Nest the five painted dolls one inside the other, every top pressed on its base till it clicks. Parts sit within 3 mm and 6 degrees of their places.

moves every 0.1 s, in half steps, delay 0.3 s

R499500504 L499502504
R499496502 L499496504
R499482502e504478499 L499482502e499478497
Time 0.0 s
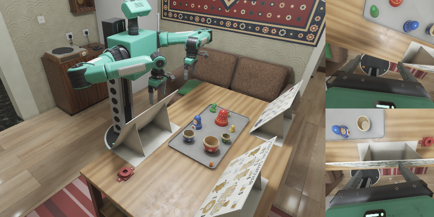C533 R496650498499600500449499414110e407609478 L549650574500600499450500413110e583609660

R499464502e504460499 L499464502e499460497
R499452504e504450499 L499452504e498450499
R499452504e506454500 L499452504e498452499
R499456504e506458500 L499458502e499456497
R499464502e504458499 L499466502e501460498
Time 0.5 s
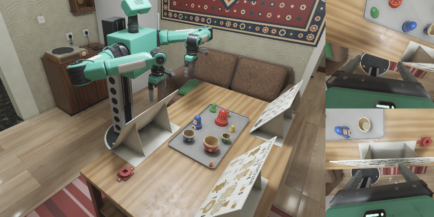C533 R496645497499600500449500414110e407605478 L549645574500600500450500413110e583605659

R499476502e503462499 L499476504e500466500
hold
hold
L501502503
hold
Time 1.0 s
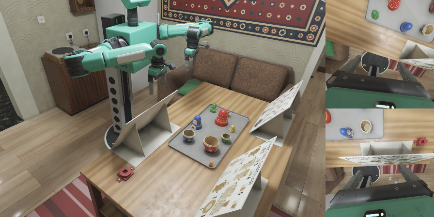C533 R496635497500600500449500414110e407595478 L549635574500600500450500413110e583595660

hold
B500499498
B502495491
B504489480
B505483468
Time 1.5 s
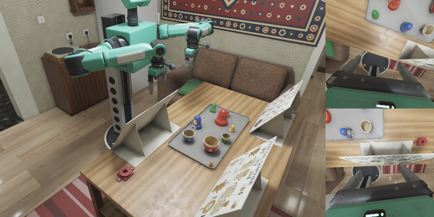C533 R496635497499600500449500414110e407594478 L549635574500600500450500413110e583595660

B506477457
B508471446
B510466437
B510462430
B510459425
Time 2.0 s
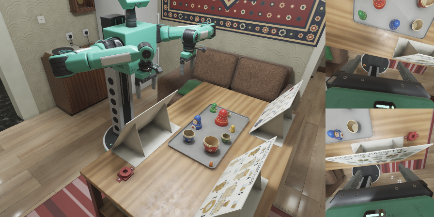C533 R478635484499600500440499420110e391594475 L540635555500600499441500419110e583595640

B511458422
B511457420
B511457421
B511458423
B510461428
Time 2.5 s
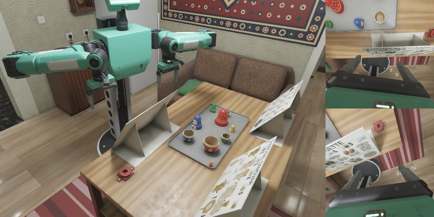C533 R429635459499600500421500439110e344594473 L506635511500600500422500438110e572594584

B509465435
B508470443
B507475453
B506481464
B504487475
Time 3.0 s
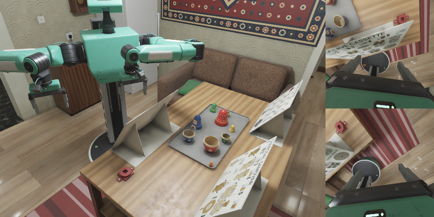C533 R375636448500600500408500462110e295594485 L463635478500600500408500461110e545594530

B502493487
hold
hold
R503500503
hold
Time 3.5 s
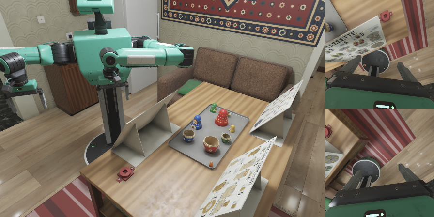C533 R355635448500600500404500471110e276594494 L446635469500600500405500470110e529595509

hold
hold
hold
L524502498500498500495
L548504489500494500486
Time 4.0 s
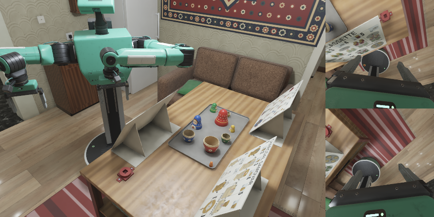C533 R355635448500600500404500471110e276594494 L446635469500600500405500470110e529594509

L576508482500490500500
L597510477500488500490
L609514473500488500500
L610518471500488500490
L609522473500486500500
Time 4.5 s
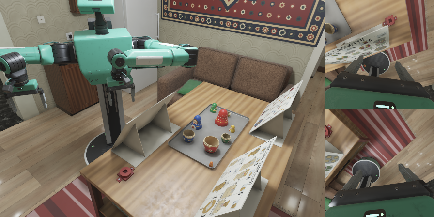C533 R355635448500600500404500471110e276594494 L458636466500600500406500465087e535596513

L609524473498486499490
L609528473498486499500
L609532473500486500490e532508537
L607536474500488500500
L607538474498488499490
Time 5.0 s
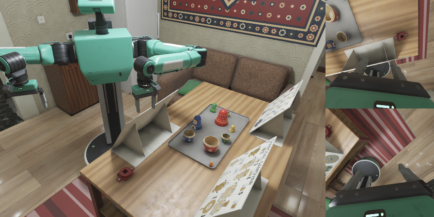C533 R355635448500600500404500471110e276594494 L487641458500600500411500454066e548601525

L605544473499486497500
L603546472501486498491
L600550474500486500500
L598554475498486499500
L595560476498488499500
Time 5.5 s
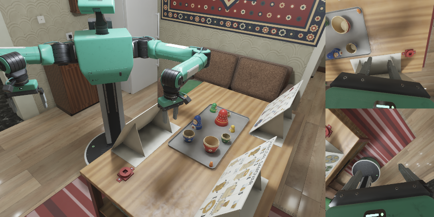C533 R355635448499600500404500471110e276594494 L518652449500600500418500442037e556606534

L593564477498488499500
L588572478499486497500
L584576479499486497500
L578580478498488499500
L573584479498488499500
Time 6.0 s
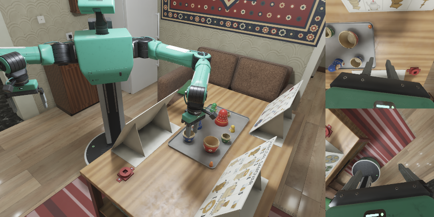C533 R355635448499600500404500471110e276594494 L541666443499600500425499434037e557612535

L568588481498486499500
L558590484499486497500
L544582488499490497500
L531568490498492499500
L519548494498494499500
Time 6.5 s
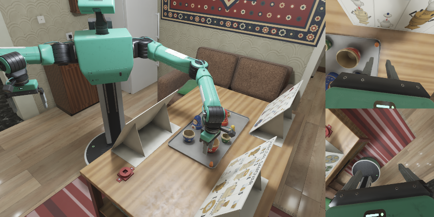C533 R355635448499600500404499471110e276594494 L561689438499600500434500425037e553622531

L512530496
L506514500
hold
hold
hold
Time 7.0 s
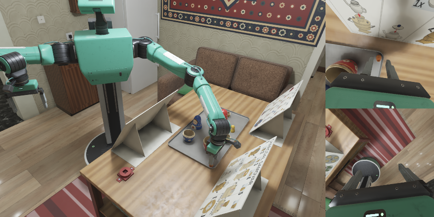C533 R355635448499600500404499471110e276594494 L568702436500600500438500421037e547629525

hold
hold
L497502501
hold
hold
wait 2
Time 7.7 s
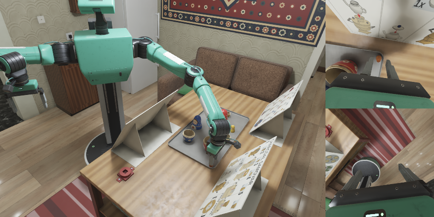C533 R355635448499600500404500471110e276594494 L568703436500600500438500421037e547630525

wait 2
L497510508
L496520511
L499524510
L500518506
L499510504
L499504502
hold
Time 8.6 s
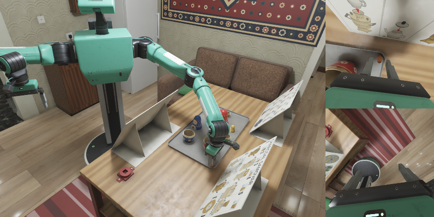C533 R355635449499600500404499471110e276594494 L567706437500600500438500421037e547631526

L499502502500500500463
hold
hold
hold
hold
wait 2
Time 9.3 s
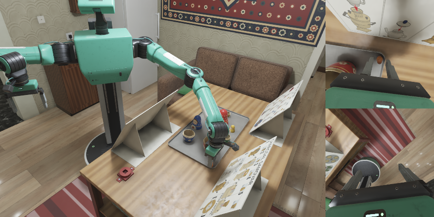C533 R355635448499600500404500471110e276594494 L567707437500600500438500421037e547632526

hold
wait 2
L502480505
L507458509
L524442528500498500500
L538438549500496500500
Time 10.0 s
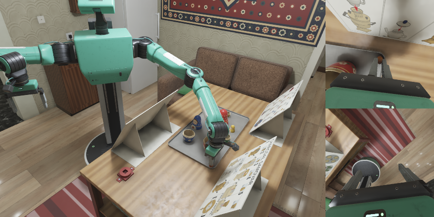C533 R355635448499600500404500471110e276594494 L567707437500600500438500421013e547632526

L552442569499496502500
L555452579501496503500
L555460585502496501500
L554464589502494501500
L552466593500494500500e540472586
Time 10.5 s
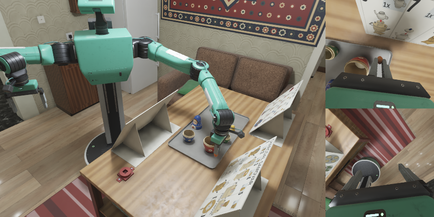C533 R355635448499600500404500471110e276594494 L575693446501600499440500420013e557624537

L550470594500496500500e534474584
L547474595500496500500e529476580
L545474596501494503500e523484580
L544478598501494503500
L544482598500496500500
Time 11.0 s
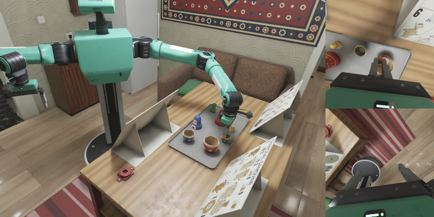C533 R355635449499600500404500471110e276594494 L589683469501600499443500418013e569618560

L543484600500496500500
L541486601500494500500
L538494602
L536500602502496501500
L536506602502494501500
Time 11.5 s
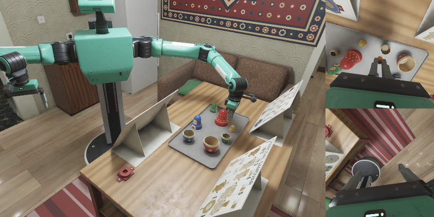C533 R356635449499600500404499471110e276594494 L601677495500600499447500415013e574615584

L534512601500494500500
L530524602500496500500
L526536600500496500500
L523546591500496500500
L520552581500496500500
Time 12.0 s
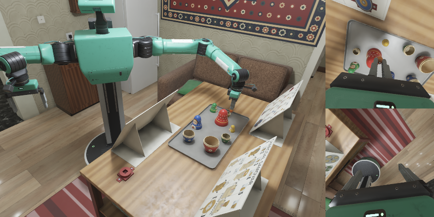C533 R356635449499600500404499471110e276594494 L611678522500600500451500413013e573612606

L513554566500496500500
L508550549500496500500e493502519
L502538530e497504509
L502524520e498502506
L500510511e499498502
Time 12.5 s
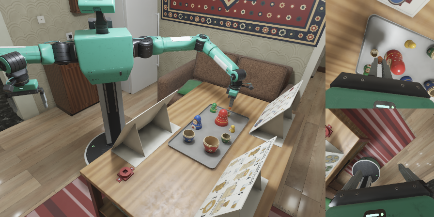C533 R356635449499600500404499471110e276594494 L617690544500600500454500411013e570610620

Le500500500
L497500501
hold
hold
hold
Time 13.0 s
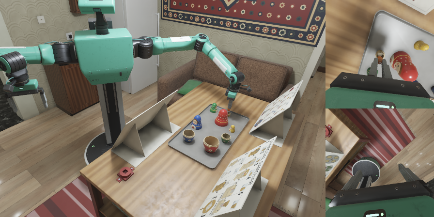C533 R356635449499600500404499471110e276594494 L618696549500600500455500411013e569610622

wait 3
L498518499
L496536499
L496544499
L497538501
L499528502
L499518502
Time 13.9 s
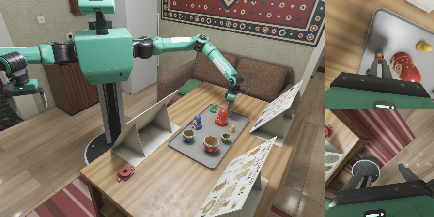C533 R356635449499600500404499471110e276595494 L618700549500600500455500411013e570611621

L497510501
hold
hold
hold
L499500502500500500512
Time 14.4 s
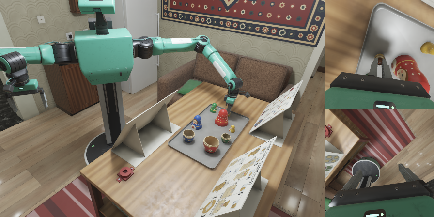C533 R356635449499600500404499471110e276595494 L618706549500600500455500411013e570612618

hold
hold
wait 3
L503482497
L508466488500500500507
L520464460
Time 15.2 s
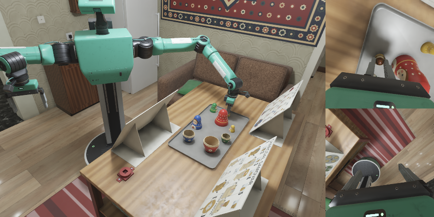C533 R356635449499600500404499471110e276595494 L618706549500600500455500411025e570612618

L528472427500500500513
L519482403e518516417
L505488396501500498504e513510414
L489492399
L475500409
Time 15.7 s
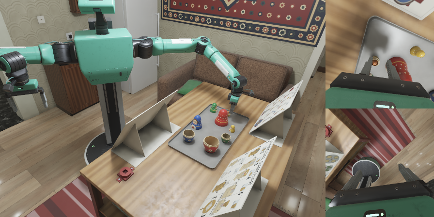C533 R355635449499600500404499471110e276594494 L622699538499600500455499411044e573615607

L469504426
L467508442
L473508463
L480506478
L489504490
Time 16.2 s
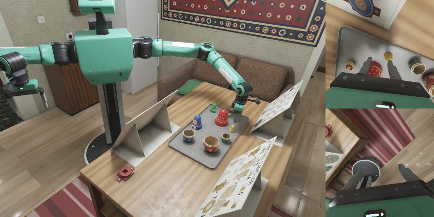C533 R356635448499600500404499471110e276594494 L619698515500600500455500411048e574617592

hold
hold
hold
L501514503
L501528503
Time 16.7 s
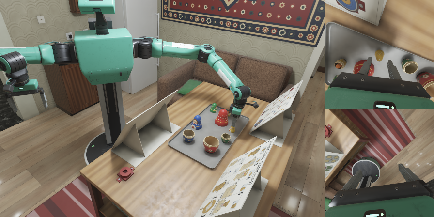C533 R356635449499600500404499471110e276595494 L615699509500600500455500411048e574618588

L499536502
L499536502
L499530502
L497520501
L497510501
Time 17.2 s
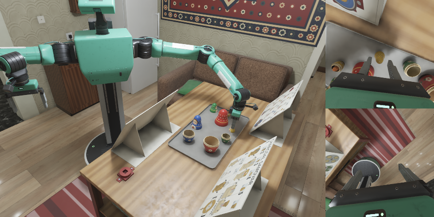C533 R356635449499600500404499471110e276595494 L615704509500600500455500411048e574620587

hold
hold
L499500502500500500466
hold
hold
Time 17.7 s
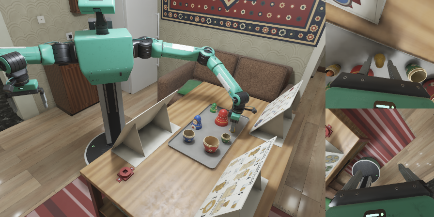C533 R356635449499600500404499471110e276595494 L615709509500600500455500411048e573621586

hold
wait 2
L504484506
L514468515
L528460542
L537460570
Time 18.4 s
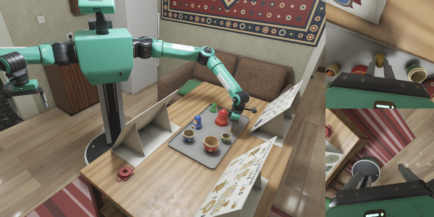C533 R356635449499600500404499471110e276595494 L615708509500600500455500411023e573621586

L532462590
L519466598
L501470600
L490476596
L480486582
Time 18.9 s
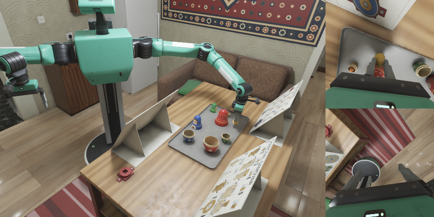C533 R356635449499600500404499471110e276595494 L622699523500600500455500411024e574617597

L476494564
L478500543
L484504528
hold
L496502505
